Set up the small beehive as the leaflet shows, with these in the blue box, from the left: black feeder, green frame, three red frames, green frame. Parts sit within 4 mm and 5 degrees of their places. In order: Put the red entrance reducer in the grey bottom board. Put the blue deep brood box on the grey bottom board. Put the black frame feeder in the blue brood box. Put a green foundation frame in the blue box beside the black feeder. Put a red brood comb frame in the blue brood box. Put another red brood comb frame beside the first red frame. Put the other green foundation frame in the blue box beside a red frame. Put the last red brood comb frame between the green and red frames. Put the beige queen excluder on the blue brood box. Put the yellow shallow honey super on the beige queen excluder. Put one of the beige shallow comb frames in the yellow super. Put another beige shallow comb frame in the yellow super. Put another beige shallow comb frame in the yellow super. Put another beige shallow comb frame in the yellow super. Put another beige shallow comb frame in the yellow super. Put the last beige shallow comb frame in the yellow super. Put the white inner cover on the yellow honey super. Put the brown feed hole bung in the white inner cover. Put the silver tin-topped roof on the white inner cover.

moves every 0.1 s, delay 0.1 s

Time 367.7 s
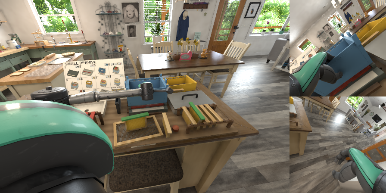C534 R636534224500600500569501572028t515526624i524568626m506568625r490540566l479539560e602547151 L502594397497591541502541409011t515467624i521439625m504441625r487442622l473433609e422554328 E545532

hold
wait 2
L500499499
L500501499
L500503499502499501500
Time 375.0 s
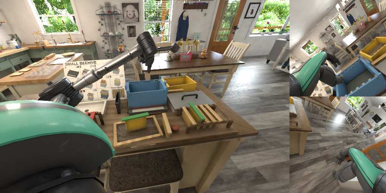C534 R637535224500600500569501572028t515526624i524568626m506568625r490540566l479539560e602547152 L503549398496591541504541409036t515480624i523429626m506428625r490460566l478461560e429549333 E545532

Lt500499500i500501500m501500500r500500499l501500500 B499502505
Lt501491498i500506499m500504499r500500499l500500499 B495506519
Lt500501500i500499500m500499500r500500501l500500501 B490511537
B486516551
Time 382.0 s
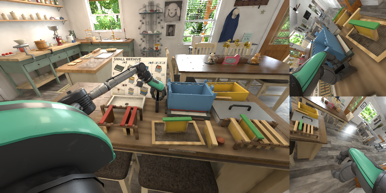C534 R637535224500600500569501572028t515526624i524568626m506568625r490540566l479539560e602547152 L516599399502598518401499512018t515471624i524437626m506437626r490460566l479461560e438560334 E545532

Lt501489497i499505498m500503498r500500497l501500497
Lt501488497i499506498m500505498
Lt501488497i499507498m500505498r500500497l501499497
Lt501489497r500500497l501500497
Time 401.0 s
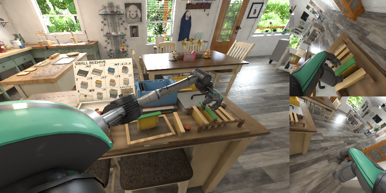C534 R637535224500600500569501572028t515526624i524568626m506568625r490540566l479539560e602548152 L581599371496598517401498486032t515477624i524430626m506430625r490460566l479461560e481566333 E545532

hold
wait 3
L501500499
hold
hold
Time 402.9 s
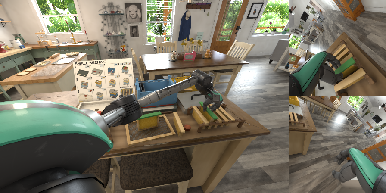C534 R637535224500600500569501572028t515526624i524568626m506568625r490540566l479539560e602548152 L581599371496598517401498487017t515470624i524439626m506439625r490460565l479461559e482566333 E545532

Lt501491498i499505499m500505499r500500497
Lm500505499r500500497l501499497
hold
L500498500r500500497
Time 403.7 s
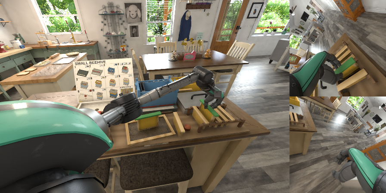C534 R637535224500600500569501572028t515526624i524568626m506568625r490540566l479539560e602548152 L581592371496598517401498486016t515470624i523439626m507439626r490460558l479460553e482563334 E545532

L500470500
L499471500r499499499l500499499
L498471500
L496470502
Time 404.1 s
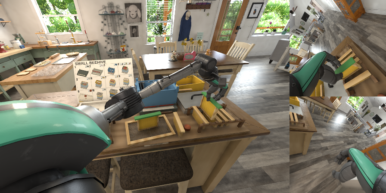C534 R637535224500600500569501572028t515526624i524568626m506568625r490540566l479539560e602548152 L581579371496598517401498486016t515470624i523439626m507439626r490459557l478459552e484558335 E545532

L492471505r500498499l500499499
L486472508e493486506
L476472513
L467471518
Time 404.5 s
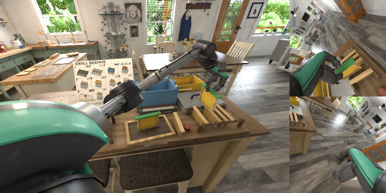C534 R636535224500600500569501572028t515526624i524568626m506568625r490540566l479539560e602547152 L575567374496598517401498486016t515470624i523439626m507439626r490457556l478458551e481552338 E545532

L462471521
L460473522
L460473523
L460474523
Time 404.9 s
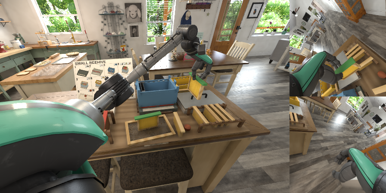C534 R637535224500600500569501572028t515526624i524568626m506568625r490540566l479539560e602547152 L558554384496598517401499486016t515470624i523439626m507439626r490457556l478458551e472548340 E545532

L459476523
L458480524
L456490525
L454500525
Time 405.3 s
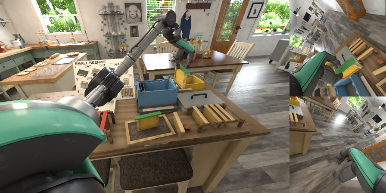C534 R637535224500600500569501572028t515526624i524568626m506568625r490540566l479539560e602547152 L539547394496598517401499486016t515470624i523439626m507439626r490457556l478458551e463544341 E545532

L455508525e472500499
L455513525
L456515525
L457515525
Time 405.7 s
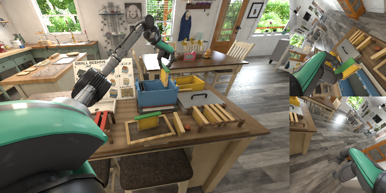C534 R637535224500600500569501572028t515526624i524568626m506568625r490540566l479539560e602547152 L520552405496599517401499486016t515470624i523439626m507439626r490457556l478458551e452545341 E545532

L459514523
L463512521
L473509515
L483505509
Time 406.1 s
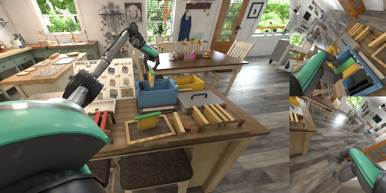C534 R637535224500600500569501572028t515526624i524568626m506568625r490540566l479539560e602548152 L504557413496599516401499486016t515470624i523439626m507439626r490457556l478458551e447545339 E545532

L492502504
hold
hold
Lt500491498
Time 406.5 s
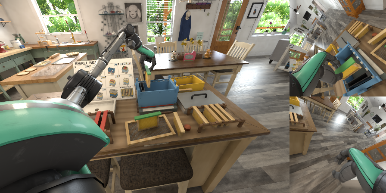C534 R637535224500600500569501572028t515526624i524568626m506568625r490540566l479539560e602547152 L502558414496599517401498486016t515470624i523439626m507439626r490457556l478458551e446545339 E545532

hold
hold
L500506500
L500513500501501499500
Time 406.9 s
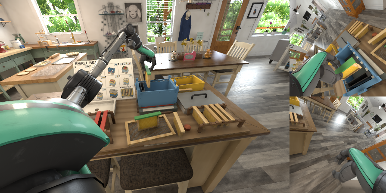C534 R637535224500600500569501572028t515526624i524568626m506568625r490540566l479539560e602547152 L502559414496599517401498486016t515470625i523439626m507439626r490457556l478458551e446546339 E545532

L500522500
L499529499
L499534500
L500534500
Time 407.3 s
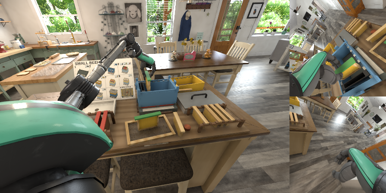C534 R637535224500600500569501572028t515526624i524568626m506568625r490540566l479539560e602547152 L502571414497598518401499487016t515470625i523439626m507439626r490457556l478458551e442551337 E545532

L500530500
L500524500e493504497
L500516499e494502498
L499511499
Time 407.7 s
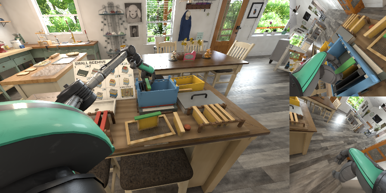C534 R637535224500600500569501572028t515526624i524568626m506568625r490540566l479539560e602547151 L502582414497598518401499487016t515470625i523439626m507439626r490457556l478458551e439553336 E545532

L500506500
hold
hold
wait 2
L500500499500499500500
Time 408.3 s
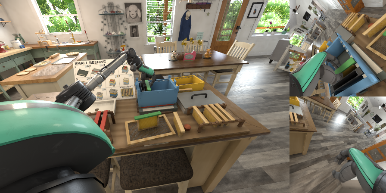C534 R636534224500600500569501572028t515526624i524568626m506568625r490540566l479539560e602547151 L502583414497598518401499487016t515470625i523439626m507439626r490457556l478458551e439554336 E545532

L500500499500498500500
hold
hold
L500500500
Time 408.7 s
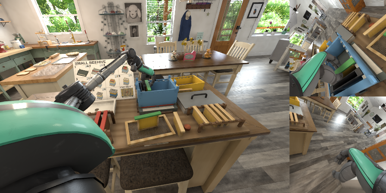C534 R636534224500600500569501572028t515526624i524568626m506568625r490540566l479539560e602547151 L502583414497598518401499486016t515470625i523439626m507439626r490457556l478458551e438554336 E545532

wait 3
Lt500495499i500502499m500503499
Lt500499500i500501500m500501500
Lt500501500i500499500m500499500
Lt500502500i500498500m500498500
Lt500502500i500497500m500497500
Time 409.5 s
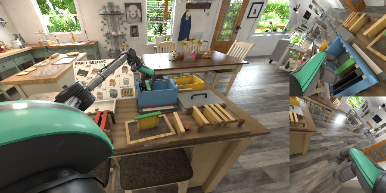C534 R636534224500600500569501572028t515526624i524568626m506568625r490540566l479539560e602547151 L502583414497598518401499486018t515472625i524438626m507438626r490457556l478458551e438554336 E545532

Lt500503500i500497500m500497500
Li500495500m500495500r500500501l500500501
hold
hold
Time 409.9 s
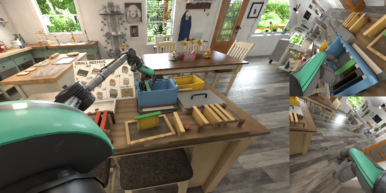C534 R636534224500600500569501572028t515526624i524568626m506568625r490540566l479539560e602547151 L502583414497598518401499486025t515474625i524434626m507434626r490457556l478458551e438554336 E545532

hold
Lt500502500
hold
L500499500
hold
L500499500t501502500
L500498500t501501500
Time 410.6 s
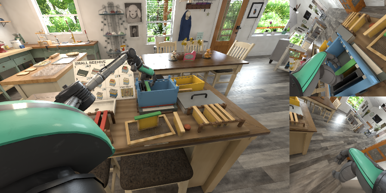C534 R636534224500600500569501572028t515526624i524568626m506568625r490540566l479539560e602547151 L502583414497598518401499486028t515475625i524432626m507432626r490457557l478458552e438554336 E545532

L500492500
L500484500t500499500r500501501l500501501
L500480499t500498500m500501500r500502503l500500502
L500482499i500501500r500501503l501502504
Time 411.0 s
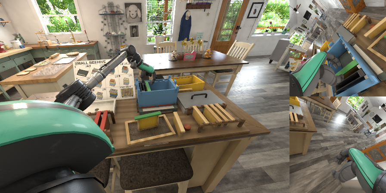C534 R636534224500600500569501572028t515526624i524568626m506568625r490540566l479539560e602547151 L502577414497598518401499485028t515475625i524432626m507432626r490458558l478459553e439552336 E545532

L499488500t500498500r500503504l501501503
Lr500501506l501503504
L500499500
Ll501501503
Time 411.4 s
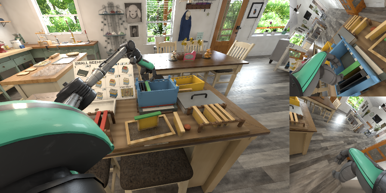C534 R636534224500600500569501572028t515526624i524568626m506568625r490540566l479539560e602547151 L502574414497598517401499485025t516474625i524433626m507433626r490460564l478461557e440551337 E545532

Lr500500502
Lr500500501
Ll500500501
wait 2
L498492490499497500500
L495484479498492499500
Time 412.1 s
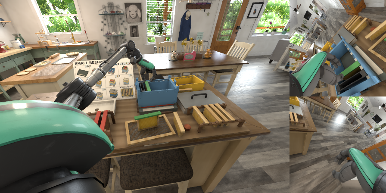C534 R636534224500600500569501572028t515526624i524568626m506568625r490540566l479539560e602547151 L502574414497598517401499485025t516474625i524433626m507433626r490460566l479461559e438551336 E545532

L491476469497488498500
L490470461496486498500
L490467457496485498500
L491467457496485498500
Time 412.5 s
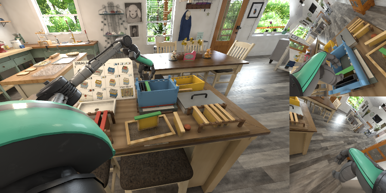C534 R637534224500600500569501572028t515526624i524568626m506568625r490540566l479539560e602547151 L499563399496599513406501467025t515474625i524433626m507433626r490460566l479461559e422543329 E545532

L491468457496485498500
L491468457495485498500
L490468457495485498500e476462472
L489468458495484497500e481468472
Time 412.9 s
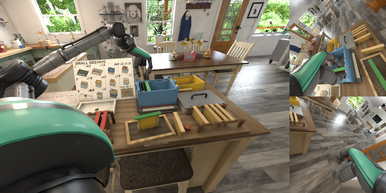C534 R636535224500600500569501572028t515526624i524568626m506568625r490540566l479539560e602547151 L495550380497600507416501446025t515474625i524433626m507433626r490460566l479461559e409525318 E545532

L490469460496485498500
L491472464496487498500
L493479474497490498500
L495487484497494499500
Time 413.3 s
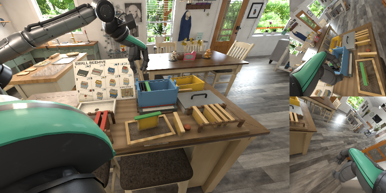C534 R637535224500600500569501572028t515526624i524568626m506568625r490540566l479539560e602547152 L491538364500600502429501430025t515474625i524433626m507433626r490460566l479461559e403517308 E545532

L498493493498497500500
hold
hold
hold
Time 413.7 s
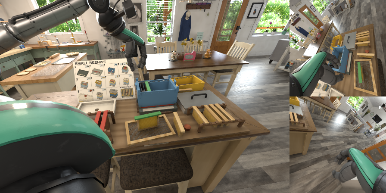C534 R637535224500600500569501572028t515526624i524568626m506568625r490540566l479539560e602547152 L490535361500600500432500427025t515474625i524433626m507433626r490460566l479461559e403516307 E545532

hold
B500500503
B500499508
B500498514
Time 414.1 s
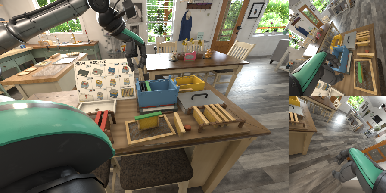C534 R637535224500600500569501572028t515526624i524568626m506568625r490540566l479539560e602547152 L490535361500600500432500427025t515474625i524433626m507433626r490460566l479461559e403516307 E545532

B500497520
B500496526
B501495532
B501494538
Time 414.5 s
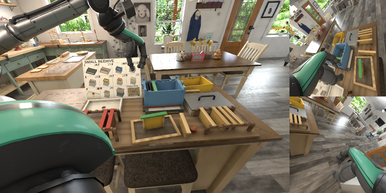C534 R637535224500600500569501572028t515526624i524568626m506568625r490540566l479539560e602547152 L490535361500600500432500427025t515474625i524433626m507433626r490460566l479461559e403516307 E544532

B500494543
B500493548
B501492553
B501492558
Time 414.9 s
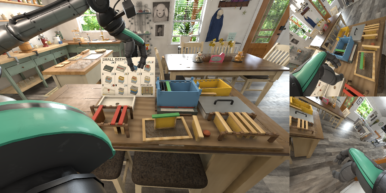C534 R637535224500600500569501572028t515526624i524568626m506568625r490540566l479539560e602547152 L490535361500600500432500427025t515474625i524433626m507433626r490460566l479461559e403516307 E544532

B501491562
B501490566
B501490570
B502490573
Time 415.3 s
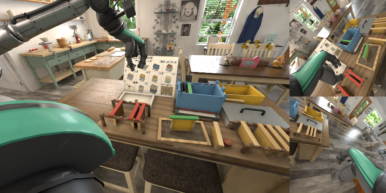C534 R637535224500600500569501572028t515526624i524568626m506568625r490540566l479539560e602547152 L490535361500600500432500427025t515474625i524433626m507433626r490460566l479461559e403516307 E545532

B502489576
B501488579
B501488581
B502488582
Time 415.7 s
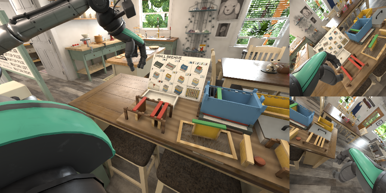C534 R637535224500600499569501572028t515526624i524568626m506568625r490540566l479539560e602547151 L490535361500600500432500427025t515474625i524433626m507433626r490460566l479461559e403516307 E545532

B502488584
B502488585
B502488586
B501488586
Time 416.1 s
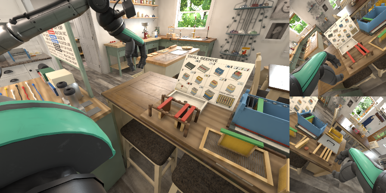C534 R637535224500600500569501572028t515526624i524568626m506568625r490540566l479539560e602547152 L490535361500600500432500427025t515474625i524433626m507433626r490460566l479461559e403516307 E545532

B501488585
B502488584
B502488583
B501488582
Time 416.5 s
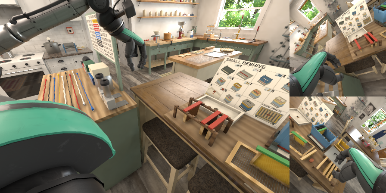C534 R637535224500600500569501572028t515526624i524568626m506568625r490540566l479539560e602547152 L490535361500600500432500427025t515474625i524433626m507433626r490460566l479461559e403516307 E545532

B501488580
B501489577
B501489574
B501489571
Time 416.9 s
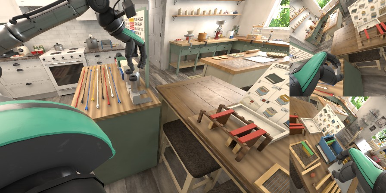C534 R637535224500600500569501572028t515526624i524568626m506568625r490540566l479539560e602547152 L490535361500600500432500427025t515474625i524433626m507433626r490460566l479461559e403516307 E545532

L500500500 B502490567
B502491563
B501492559
B500492555
